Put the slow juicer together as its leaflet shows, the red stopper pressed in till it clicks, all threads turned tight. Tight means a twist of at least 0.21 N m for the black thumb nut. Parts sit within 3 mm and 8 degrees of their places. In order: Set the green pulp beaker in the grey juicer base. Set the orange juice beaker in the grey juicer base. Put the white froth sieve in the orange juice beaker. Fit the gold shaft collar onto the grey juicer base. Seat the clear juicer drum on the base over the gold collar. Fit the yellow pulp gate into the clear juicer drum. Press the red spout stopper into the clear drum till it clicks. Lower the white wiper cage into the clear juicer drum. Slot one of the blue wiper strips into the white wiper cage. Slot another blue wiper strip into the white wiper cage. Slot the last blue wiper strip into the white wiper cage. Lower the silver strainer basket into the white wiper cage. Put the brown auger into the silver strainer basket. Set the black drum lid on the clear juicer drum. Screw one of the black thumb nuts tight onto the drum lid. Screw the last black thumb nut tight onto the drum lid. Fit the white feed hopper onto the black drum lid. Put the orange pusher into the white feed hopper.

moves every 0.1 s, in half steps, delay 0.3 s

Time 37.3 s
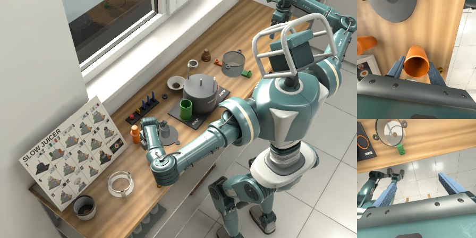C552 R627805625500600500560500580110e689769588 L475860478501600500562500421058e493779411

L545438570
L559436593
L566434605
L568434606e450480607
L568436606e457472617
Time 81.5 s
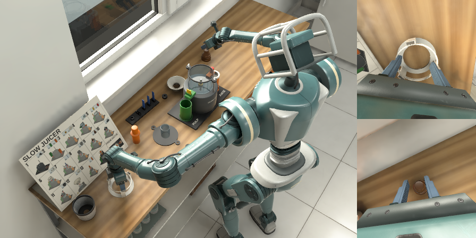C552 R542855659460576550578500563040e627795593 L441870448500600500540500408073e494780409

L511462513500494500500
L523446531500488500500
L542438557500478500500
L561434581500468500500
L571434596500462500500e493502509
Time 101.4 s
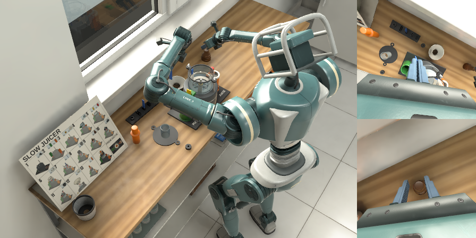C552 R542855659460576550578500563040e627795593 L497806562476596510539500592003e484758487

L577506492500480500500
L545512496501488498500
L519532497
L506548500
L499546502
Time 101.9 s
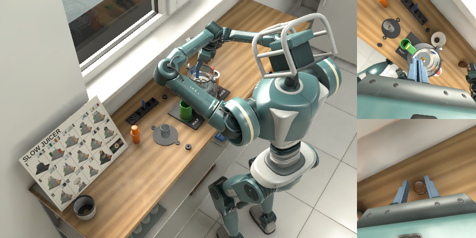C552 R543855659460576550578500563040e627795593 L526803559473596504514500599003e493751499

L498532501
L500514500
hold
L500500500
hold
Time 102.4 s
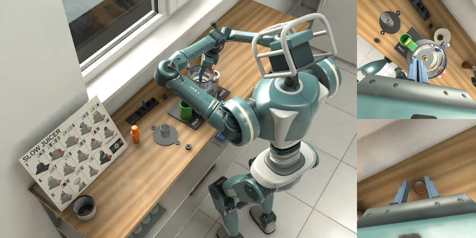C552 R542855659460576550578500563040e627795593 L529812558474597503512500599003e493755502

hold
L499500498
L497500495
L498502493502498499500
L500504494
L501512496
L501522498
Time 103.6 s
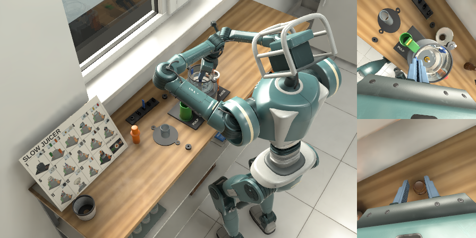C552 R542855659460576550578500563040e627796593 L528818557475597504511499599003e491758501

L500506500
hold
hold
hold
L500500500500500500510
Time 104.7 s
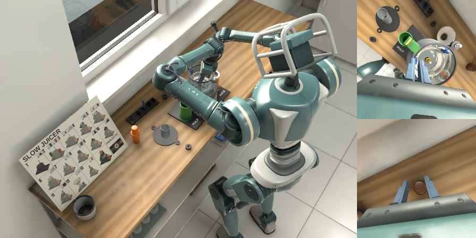C552 R542855659460576550578500563040e627796593 L528821557475597504511499599008e491760501

L473486501500506500500
L445494504500514500500
L412498503500522500500e471504448
L387506502500526500508e466510437
L377516503500530500500e468518437
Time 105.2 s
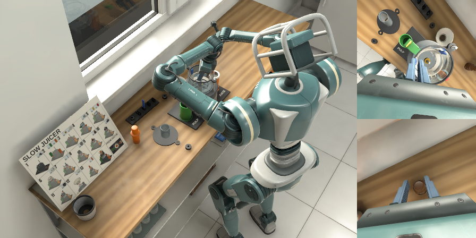C552 R543855659460576550578500563040e627796593 L526818557475597504513499599008e490759499

L377538503499532502500
L375564503499532502500
L374584505499530502500
L374596505499530502500
L383596503501530502500
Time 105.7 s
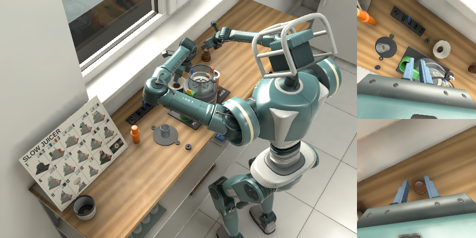C552 R542855659460576550578500563040e627795593 L497822558477597510537499593016e482763484

L396592502502528501500
L418574502502522501500
L453548504499512502500
L482522503
L497508503502502501500
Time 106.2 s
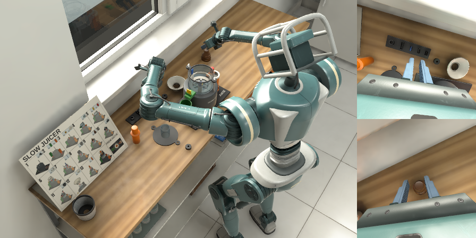C552 R542855659460576550578500563040e627795593 L465846558480597515560500580016e478776477

hold
L502500501500500500500
hold
hold
hold
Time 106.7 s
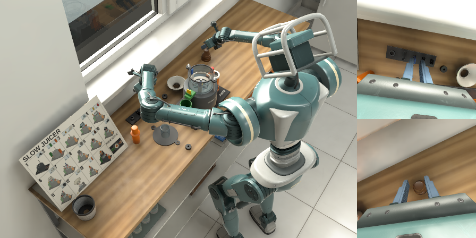C552 R542855659460576550578500563040e627795593 L459853559480597517565500576016e479780478

L501502498
L499506496500502500500
L500518494
L500528494
L501526498
L500518500500502500484
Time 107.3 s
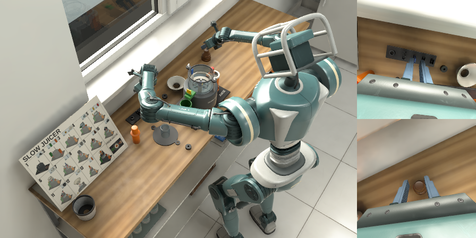C552 R542855659460576550578500563040e627795593 L459853558480597517565500576016e478780478

hold
L500504500
hold
L500498500
L500486500e499486496
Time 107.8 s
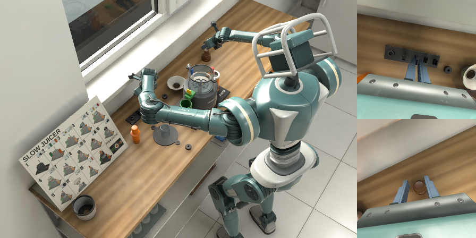C552 R542855659460576550578500563040e627795593 L459858558481597517566500575004e479782478

L500470500
L500442500
L502420501
L506404502
L516400502500502500500
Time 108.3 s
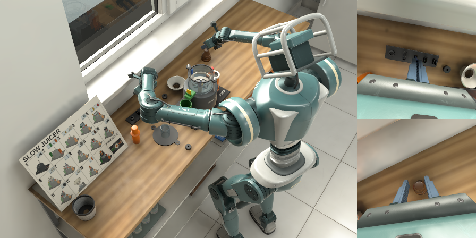C552 R542856659460576550578500563040e627795593 L459855558480597517566500575003e478780478

L547400509500506500500
L578400517500512500500
L604400522500516500500e510450515
L618402524500518500500e515448527
L626410526498520499500e519452536
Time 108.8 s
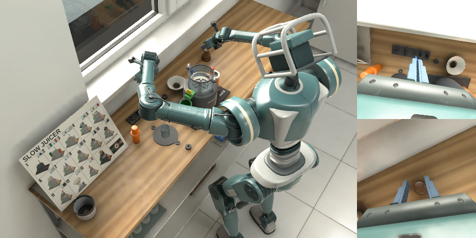C552 R542855659460576550578500563040e627795593 L464831559481597518568500574003e478771475

L626422526499520498500e523456544
L626448526501520498500
L624474526500520500500
L623492528500520500500
L623504528501518498500
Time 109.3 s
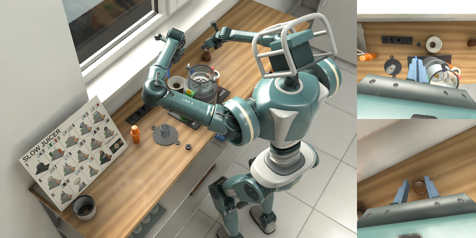C552 R542855659460576551578500563040e627795593 L495806565484597521579500561003e482758483

L622526525501518498500
L612544523501518498500
L586546518500514500500
L555538513500508500500
L526522505501504498500e510504515
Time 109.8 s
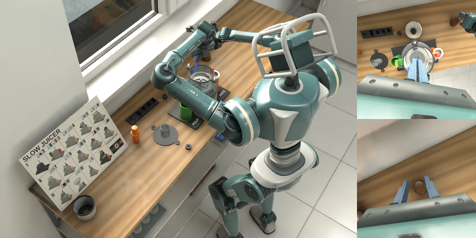C552 R542855659460576550578500563040e627795593 L528805572488596523588500547003e491754499

Le502496501
L500500500
hold
hold
L502498501
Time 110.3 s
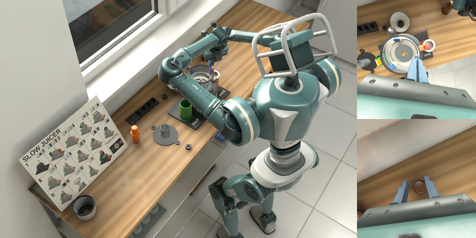C552 R542855659460576550578500563040e627795593 L541812575490597524592499540003e496756506

L505498504
L505500504498502499500
L505504504
L504514501
L502524501
L500530500
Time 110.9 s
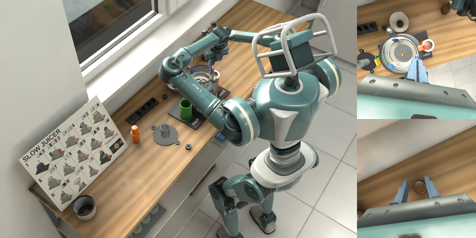C552 R542855659460576550578500563040e627795593 L542812575491597524592499539003e497756507

L500532500
L500526500
L500518500
L500510500
hold
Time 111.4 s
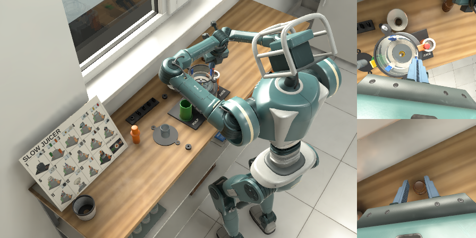C552 R542855659460576550578500563040e627795593 L542818576491597524592499539003e497759508

L500502500
hold
hold
hold
L500500500500500500510
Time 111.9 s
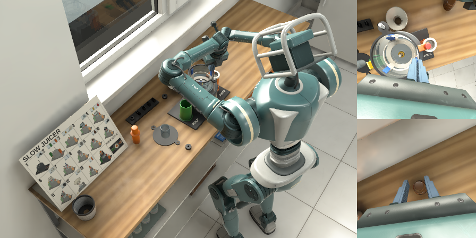C552 R542855659460576550578500563040e627795593 L542821576491597524592499539003e497760509

L500500500500500500506
hold
hold
L500494500500500500540
L498484499
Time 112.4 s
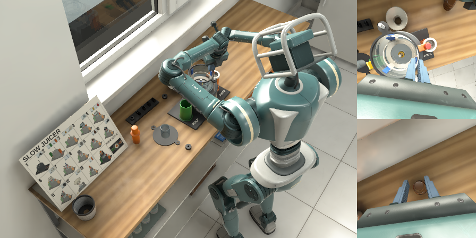C552 R542855659460576550578500563040e627795593 L542821576491597524592499539008e497760509

L491480489500502500500
L477488471498506499500
L456496449496512499500
L435498426494518498500
L424500408492522498500
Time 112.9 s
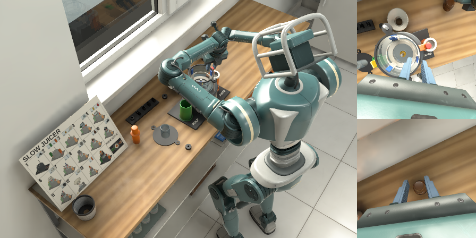C552 R543855659460576550578500563040e627795593 L541818574491597524592499538030e496759507

L419502403492522498500
L419508403492522498500e456516380
L419514403492524500500e467516377
L418520405494524500500
L418524405492522500500
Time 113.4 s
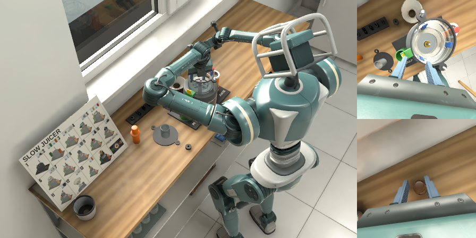C552 R542855659460576550578500563040e627795593 L525818555496598520597499523048e482762485

L417528402492522500500
L417528402491524502500
L419528403491524502500
L419526403491522502500
L416526404493522502500
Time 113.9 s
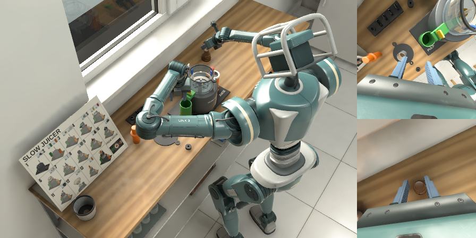C552 R542855659460576550578500563040e627796593 L501824526501599514600499500048e477769451

L416526404493524502500
L416526404493524502500
L417528402493524502500
L417528402493524504500
L416528404493524504500
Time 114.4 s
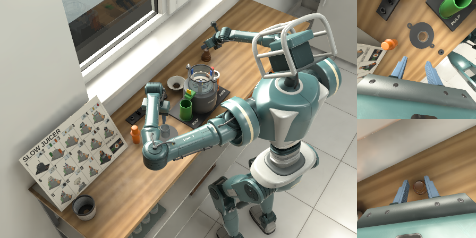C552 R542855659460576550578500563040e627796593 L479831500502600507598500479048e484777425

L416526404493524504500e528512466
L416526404493524504500e524512473
L416526404493522504500e518510480
L416526404493522504500e512504487
L416528404495524505500e506502493
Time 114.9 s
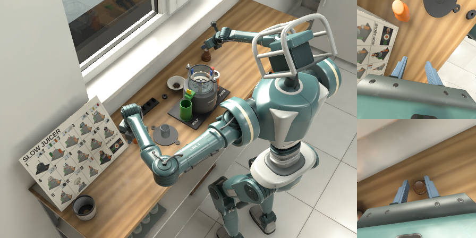C552 R542856659460576550578500563040e627796593 L457839474500600500591500458048e493780411

L416526404495524505500e503498497
L414526404494524507500e494498507
L414526406494524507500e488496513
L414526406494524507500e483496522
L416528406494524507500e472496534
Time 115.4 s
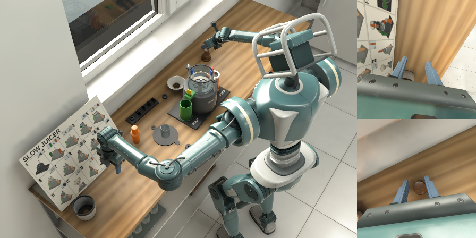C552 R542855659460576550578500563040e627795593 L434846448497600496580500440048e496781407

L420524416494522507500e467494543
L431522427494520507500
L448514448496514505500
L468506473499508504500
L486502492
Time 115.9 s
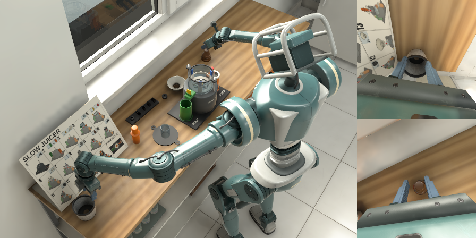C552 R542856658460576550578500563040e627796593 L413853423492599492566500425048e490780415

hold
hold
hold
hold
hold
hold
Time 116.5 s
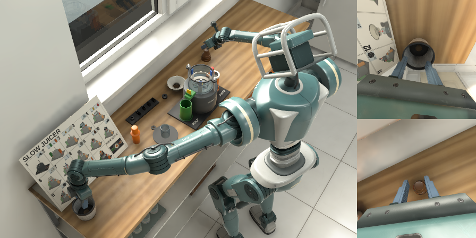C552 R542855659460576550578500563040e627796593 L407854418489599492562500422048e485780422

hold
L500502500
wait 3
L502502499
L505506495
L506520493
L504532495500502500500
L501532496
